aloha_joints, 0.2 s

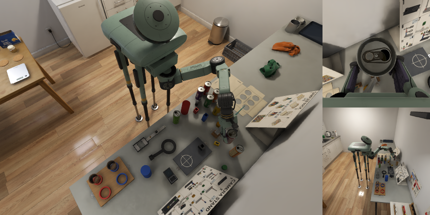R joints -61 105 68 109 92 78 -28, 791 0 262, 57 -11 -82, -38 -91 -15, 51. Torso joints 614. Base. Camera 792 -505 1167, -39 31 -87, 64 77 -1
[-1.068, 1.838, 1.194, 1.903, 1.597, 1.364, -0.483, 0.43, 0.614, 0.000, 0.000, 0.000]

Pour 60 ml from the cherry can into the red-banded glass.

[-1.001, 1.880, 1.195, 1.969, 1.599, 1.372, -0.546, 0.39, 0.614, 0.000, 0.000, 0.000]
